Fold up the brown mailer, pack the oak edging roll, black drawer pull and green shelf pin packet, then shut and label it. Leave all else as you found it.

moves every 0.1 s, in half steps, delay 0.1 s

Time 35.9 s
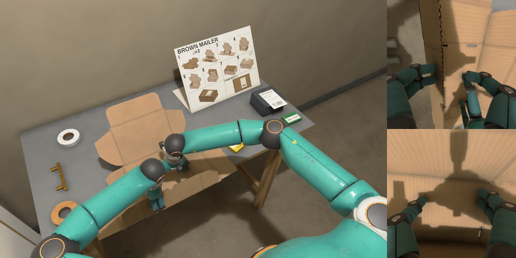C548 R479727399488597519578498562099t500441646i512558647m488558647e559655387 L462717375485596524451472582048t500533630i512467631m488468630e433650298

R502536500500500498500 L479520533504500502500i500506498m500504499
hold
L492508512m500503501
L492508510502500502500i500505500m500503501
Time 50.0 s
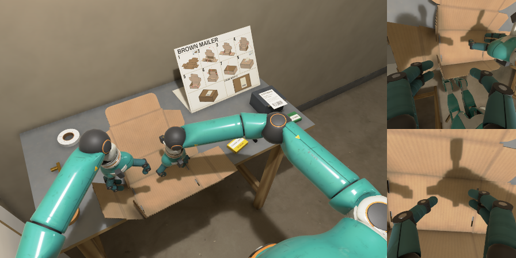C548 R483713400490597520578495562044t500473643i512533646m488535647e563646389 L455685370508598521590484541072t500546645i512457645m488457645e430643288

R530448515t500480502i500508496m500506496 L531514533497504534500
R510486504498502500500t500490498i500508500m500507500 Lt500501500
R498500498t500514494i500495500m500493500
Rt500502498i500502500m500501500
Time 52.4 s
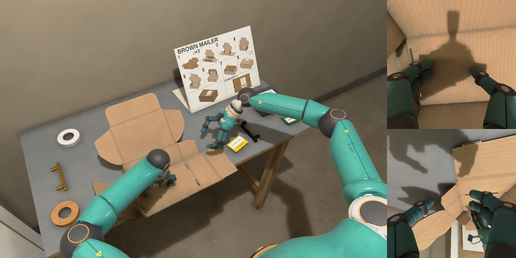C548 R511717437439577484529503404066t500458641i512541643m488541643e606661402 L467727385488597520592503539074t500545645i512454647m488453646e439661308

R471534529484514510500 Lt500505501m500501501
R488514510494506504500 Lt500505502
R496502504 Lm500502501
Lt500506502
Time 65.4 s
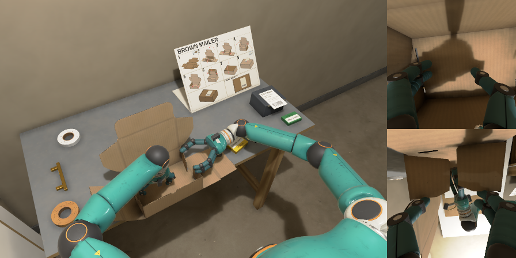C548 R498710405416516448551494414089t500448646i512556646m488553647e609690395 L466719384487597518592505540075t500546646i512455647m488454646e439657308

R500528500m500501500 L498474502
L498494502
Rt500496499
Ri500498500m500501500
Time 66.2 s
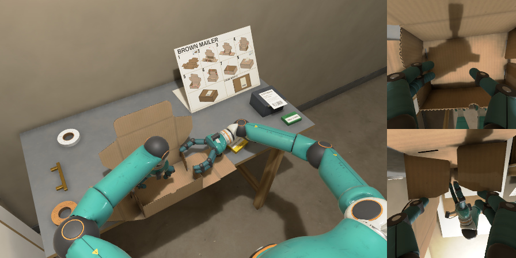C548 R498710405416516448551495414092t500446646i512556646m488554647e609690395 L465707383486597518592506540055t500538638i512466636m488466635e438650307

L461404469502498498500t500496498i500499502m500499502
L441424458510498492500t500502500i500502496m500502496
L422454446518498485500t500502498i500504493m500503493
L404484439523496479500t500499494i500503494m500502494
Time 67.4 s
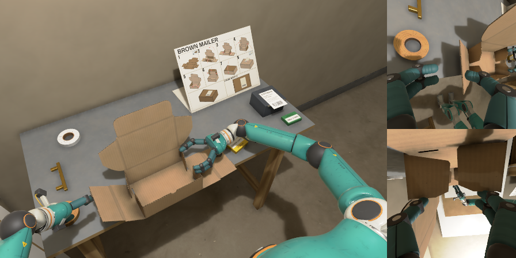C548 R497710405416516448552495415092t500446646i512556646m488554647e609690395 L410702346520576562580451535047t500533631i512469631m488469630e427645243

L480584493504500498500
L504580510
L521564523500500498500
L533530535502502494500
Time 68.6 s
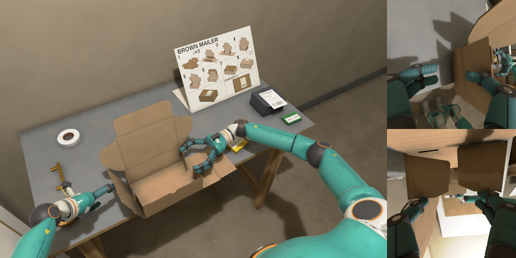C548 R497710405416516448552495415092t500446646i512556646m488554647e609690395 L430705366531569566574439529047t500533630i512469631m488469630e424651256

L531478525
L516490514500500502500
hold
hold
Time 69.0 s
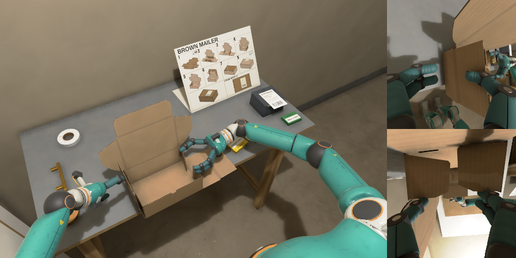C548 R497710405416516448552495415092t500446646i512556646m488554647e609690395 L435701369529570566575441529047t500533630i512469631m488469630e424650258

Rt500499500i500490501m500492500
R502528498t500504500i500487501m500489500 L500502502498500500500
R502528496498502494500m500490500 L504500506498500502500
R504530496496502494500t500504500 L512498512498498506500
R504528498496502494500t500502500i500492500 L529496519494496510500t500501500
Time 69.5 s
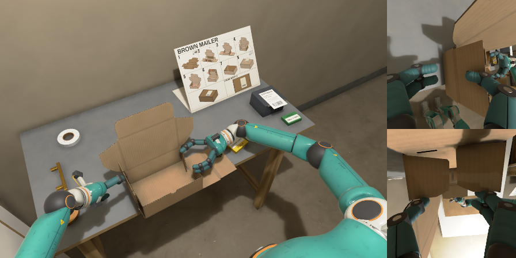C548 R498710404416516448551493414079t500451646i512550647m488544647e610690395 L436701370528571565576442530047t500533630i512469631m488469630e424649259

R502528498496502494500t500501500 L541496527492496514500
R502528498t500501500 L547506531492496516500
R502528498498500494500t500499500i500497500m500501500 L545518529494496514500
R502528498t500498500i500499500m500502500 L537536523494498510500
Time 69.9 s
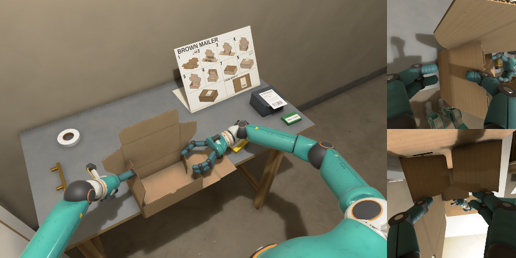C548 R498711404416515449551491414073t500455646i512546646m488543647e610690395 L444701375518576562581452535047t500533630i512469631m488469630e424648267

L527548519496498508500
Ri500500501m500502500 L516558512496498508500
Rm500502500 L506560506494496510500e503512528
Rt500497500 L498558500489494518500t500499500
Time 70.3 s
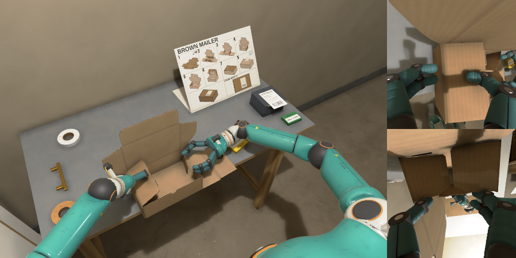C548 R498711404416516449551490414074t500455646i512547646m488545647e610690395 L450711378512579561583458538048t500534629i512469631m488469630e425651273

L494550496487492526500
Ri500501500m500501500 L490544492483490533500t500498500
L486540490481490535500
L484530492483492531500
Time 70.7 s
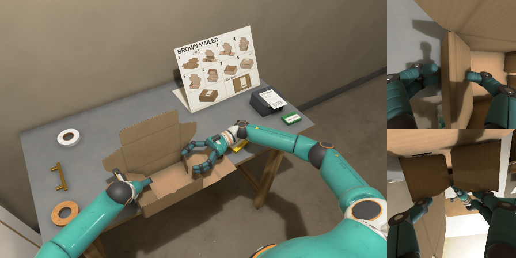C548 R498711404416516449551490414075t500455645i512548647m488546647e610690395 L448721377491585552586480546048t500534629i512469631m488469630e426653281

Rt500497500 L486522492487494522500t500498501
Rm500501500 L490512496492496512500
Lt500498501
hold
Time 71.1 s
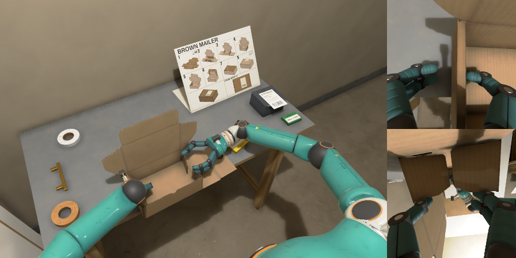C548 R498711404416516449551490414076t500455645i512548647m488547647e610690395 L446724375478586545586495551047t500533630i512469631m488469630e427654285

Lt500498501
Lt500500501i500504500m500504500
L504504496496500496500t500501500i500505500m500505500
L512506488492500494500i500505500
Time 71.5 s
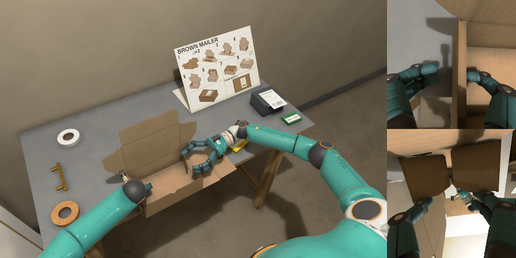C548 R498711404416516449551490414076t500455645i512548647m488547647e610690395 L446724375478587545586495551046t500533631i512470631m488470630e427653285

L515508482490500492500i500505500m500505500
L517510479490502490500i500505500m500505501
L515516480492502490500i500505500
L515518482i500505500m500505500
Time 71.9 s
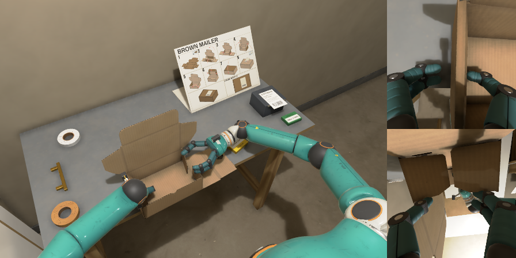C548 R498711404416516448551490414076t500455645i512548647m488547647e610690395 L450726370484591539586494551041t500535631i512476631m488476631e427653284

L510516486498500496500i500505500m500505500
L504514490500500496500i500505500m500506500
Li500505500m500505500
L500504500500502498500i500505500m500505500
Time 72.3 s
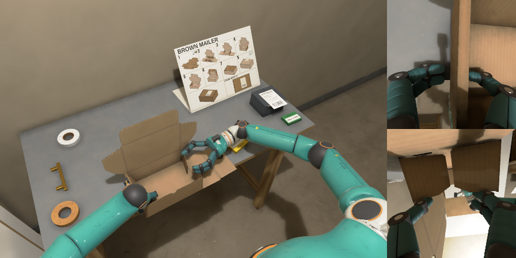C548 R498711404416516449551490414076t500455645i512548647m488547647e610690395 L452729367487592538586491551035t500534631i512482631m488482631e426654282

L498502502500502498500i500505500m500505500
L496502500502500498500i500505500m500505500
L496502500502500498500i500505500m500505500
Lt500500501i500505500m500506500
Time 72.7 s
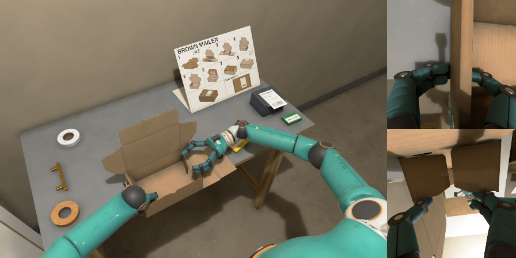C548 R498711404416516449551490414076t500455645i512548647m488547647e610690395 L452729367488591539586490550030t500535631i512488631m488488631e426654281

L496502502500500498500i500505500m500506500
Li500505500m500506500
Lt500498500i500501499m500501499
Lt500491498i500504497m500504497
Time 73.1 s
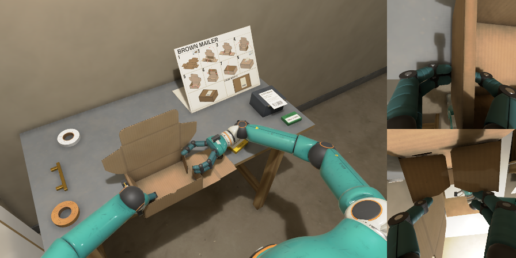C548 R498711404416516449551490414076t500455645i512548647m488547647e610690395 L452729367489591539586489550025t500535632i512493631m488494631e426654281

R502522498 L498504502t500484495i500508494m500508493
R504512498 L498504500498500502500t500481493i500511493m500511492
R504494496e512484506 L500500502498500504500t500487494
R504476494 L502498502498500504500t500485493i500515495m500516494
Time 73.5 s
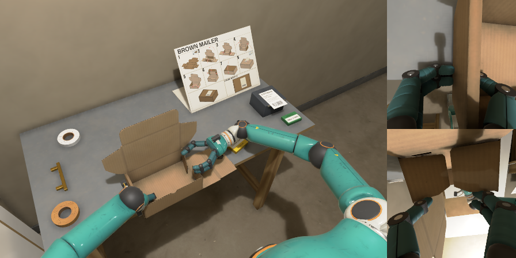C548 R498710403416517449550490414076t500454645i512547647m488547647e612689396 L451729367488592538586490550006t500522628i512499626m488498627e426655281

R502474496 L502498502498500504500m500514495
R502484498t500499500m500501500 L500500500498498504500t500486493
Rt500499500 L500502500t500484491i500512492
Lm500512492
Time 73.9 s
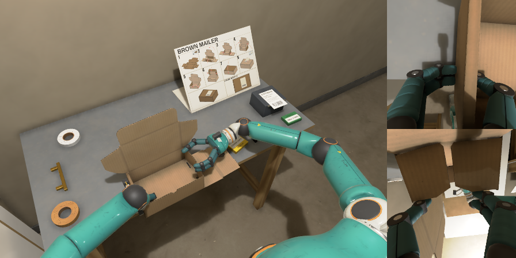C548 R499706402416517448550489414079t500452645i512548647m488547647e613686397 L451729367485592537586494551004t500522630i512502629m488501630e427654283

Li500512491m500512491
R500500500 L500500500500500500500
R500500498
L500502498
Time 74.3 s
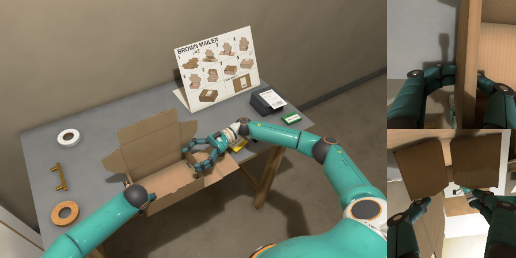C548 R499706403416517448551489414079t500451645i512548647m488548647e613686397 L451729367484592537586494551004t500522630i512501629m488501630e427654283

R500500498
hold
hold
R500502500
hold
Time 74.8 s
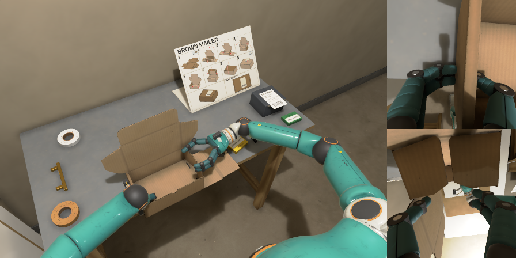C548 R499706402416517448550489414079t500451645i512548647m488548647e613686397 L451729367484592537586494551004t500522630i512501629m488501630e427654283

hold
R502502498 L502500498
Li500513490
L500500498
R500500500
hold
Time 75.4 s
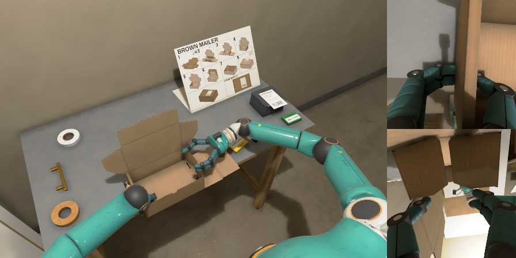C548 R499706402416517448550489414079t500451645i512548647m488548647e614686397 L451729366484592537586494551004t500522630i512502629m488501630e426654282

R500496492t500506497i500495497m500495498
R499480472504500500500t500511492i500488489m500489490
R493468460512498502500t500511489i500488487m500488488
R479466463530496505500t500509490i500492490m500490487
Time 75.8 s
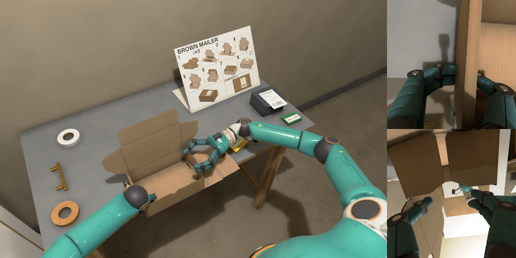C548 R499704399416518449550490414067t500457643i512541643m488542644e615685397 L451729366484592537586494551004t500522630i512502629m488501630e426654282

R467472473550492508500t500502495i500496493m500496493
R457478483562490510500m500498495 Lt500485492i500513489
R452482491568490512500t500499500m500499498
R450484494570490512500t500501498
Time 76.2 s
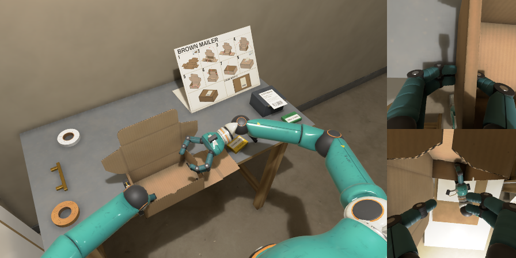C548 R491697393417532454555528421050t500464633i512532631m488532631e611676400 L451729366484592536586494551004t500522630i512502629m488501630e426654282

R452484491570488512500t500503498
R452484493570490510500t500503500i500497499m500498499
R452484493570490510500t500501498i500500499m500500501
R452484491570490512500t500500499m500500501
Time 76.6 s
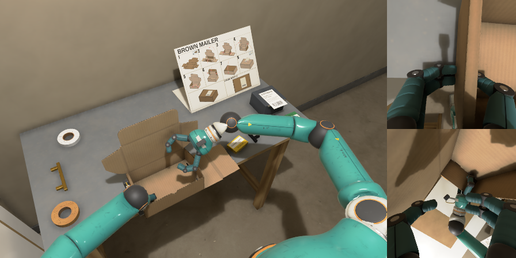C548 R480694392417546469556568453047t500467632i512531630m488531630e602666401 L451729366484592536586494551004t500522630i512502629m488501630e426654282

R450488492568492512500t500500498
R444490492562496512500i500500501
R438494486550500514500m500500499
R431500480531508517500e444514490
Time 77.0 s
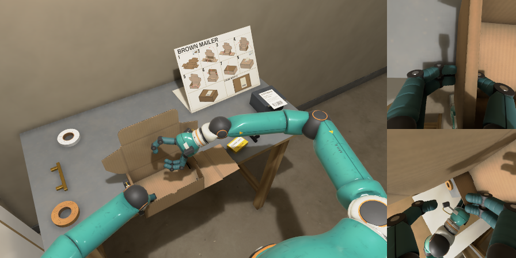C548 R468692390414549488550587495047t500467630i512532630m488531631e592657401 L451729366484592536586494551004t500523630i512502629m488501630e427654282

R423504478515514520500e441568484 Li500514488
R417510479505518520500e433602472
R409510473501520522500e423612454
R413514469501516520500e424596446
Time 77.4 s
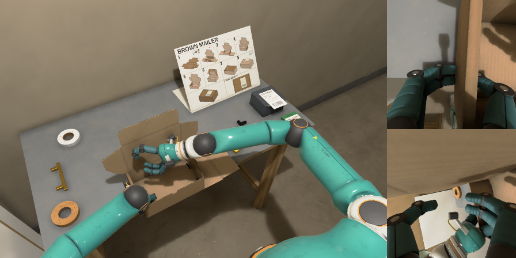C548 R450693385407537501537593500047t500467630i512531631m488531630e576674395 L451729366484592536586494551004t500523630i512502629m488501630e426654282

R427518468500510516500e434568448
R451526475
R476528487500504504500
R494526498
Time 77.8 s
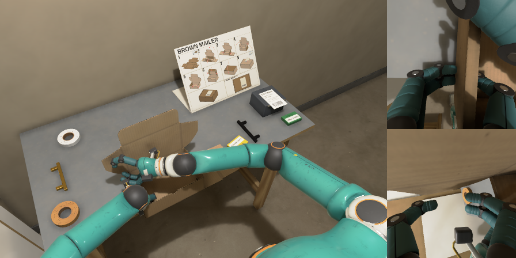C548 R436697379404528507528596498047t500467630i512531631m488531630e566685386 L451729366484592536586494551004t500523630i512502629m488501630e426654282

R502524502
R504530506
R504534506m500504501
hold
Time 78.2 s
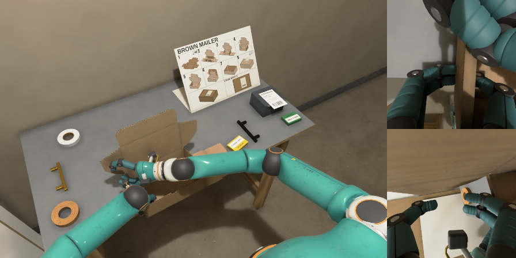C548 R436699378404528507528596497044t500467630i512530631m488526630e566686386 L451729366484592537586494551004t500522630i512502629m488501630e426654282

R502532508i500503500m500509502 L502500500500502498500
Rm500511502
Ri500505500m500513501
R500528506502500504500m500514501
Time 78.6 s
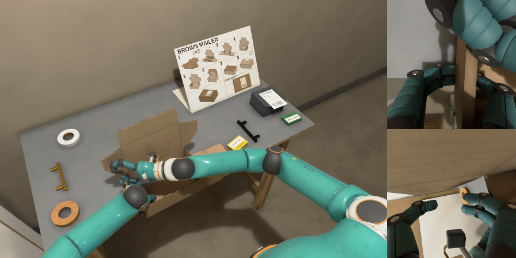C548 R437699378405529507529596497043t500467630i512529630m488525630e566685386 L451729366485592537586494551004t500523630i512502629m488502630e426654282

Ri500506500m500514501
Rm500515500
R500532506m500515500
R500536506i500505501m500515500
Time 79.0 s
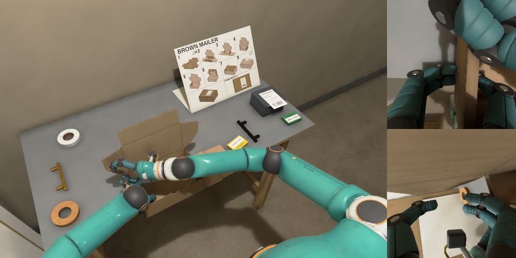C548 R437699378405529507529596498045t500467630i512531630m488528631e566685386 L451729366485592537586494551004t500523630i512502629m488502630e426655282

R500540506m500515500 Lt500485492i500514487
R500544506
R502546506m500516500
hold
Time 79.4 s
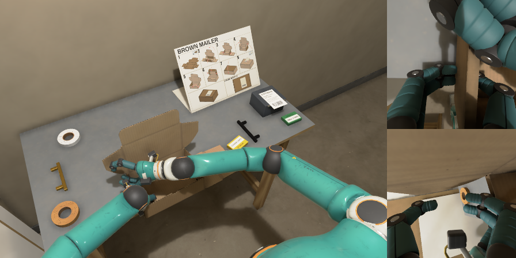C548 R437699378405530507530595498046t500467630i512531630m488528631e566684386 L451729366484592537586494551004t500523631i512502629m488502629e426655282

Ri500504502m500517500
R500544504
Rm500518499
Rm500519499
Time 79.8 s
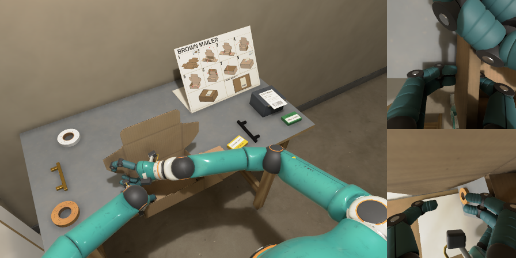C548 R437699378405530507530595498046t500467630i512531631m488529631e566684386 L451729366485592536586494551004t500523631i512502628m488502629e426655282

Ri500504501
Rm500519499
hold
hold
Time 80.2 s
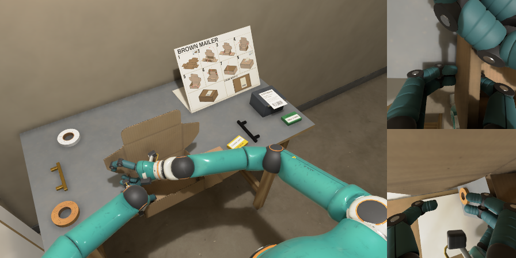C548 R437699378405530507530595498047t500467630i512532631m488530630e566684386 L451729366485592536586494551005t500524631i512502628m488502629e426655282

Rm500519500 L498502502500500500500
hold
Ri500502501 Lt500483491m500511494
Ri500502500
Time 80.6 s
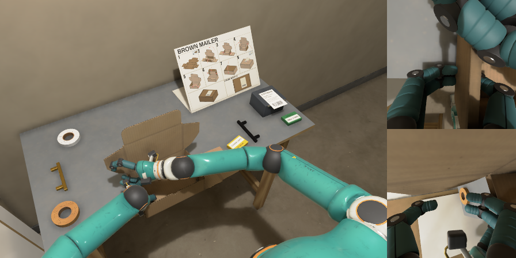C548 R437699378405530507530595498048t500467630i512533631m488531631e566684386 L451729366484592536586495551004t500524631i512502628m488502629e427655283

Ri500501500m500518499
R506532506 Lt500490496i500508494m500506496
R514506512 Lt500499500i500501500m500501500
R535482519500502506500i500501500 Lt500501500i500499500m500499500
R567466532500502502500i500499500e565486538 Lt500502499i500497500m500497500
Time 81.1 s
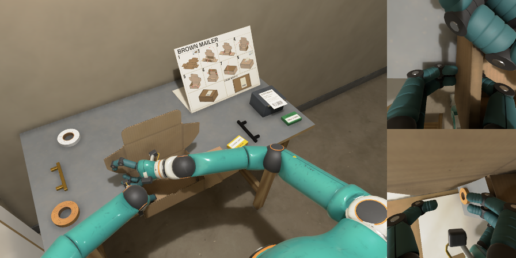C548 R440697380405530507530595498054t500467630i512533631m488542630e570684388 L451729366485592536586494550006t500525632i512502628m488502629e426655282

R591468537500498496500m500504500e586462549 Lt500503499i500496500m500496500
R609488535502496488500m500491500e600450549 Lt500505500i500488501m500488501
R619506532501496480500m500488500 Lt500510498i500477502m500481501
R623512530499494476500m500488500 L502500498t500511504i500474502m500471502
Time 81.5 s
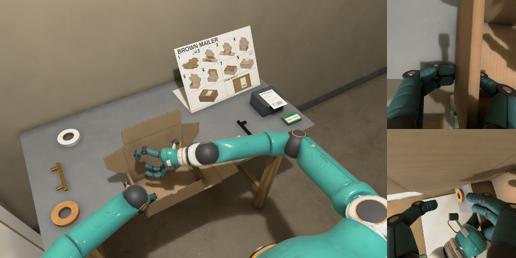C548 R459693387407536507536593499053t500467630i512532631m488541631e584677397 L451729367485592537586494551018t500529631i512494629m488494629e426654282

R625514530499494474500 L504494500t500516513i500469514m500468513
R625514530499494474500e604422513 L502492506498500502500t500514514i500476515m500475515
R623516528499494474500e602424503 L502490510496500506500t500508509
R623522530499494474500e594438491 L500494510492500508500t500500503i500494504m500490506
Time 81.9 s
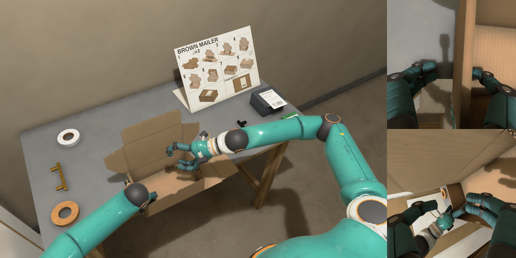C548 R490697394416554503554584501048t500467630i512532631m488532631e613659402 L452727368483592535586497551070t500548644i512459644m488463643e427654284

R621530528497494474500 L498492512492500508500m500491503
R617536528497494474500 L498488514494500508500t500496499
R617548526499494474500 L500488512492500508500m500499500
R613548527499494476500 L502486512490500506500m500502499
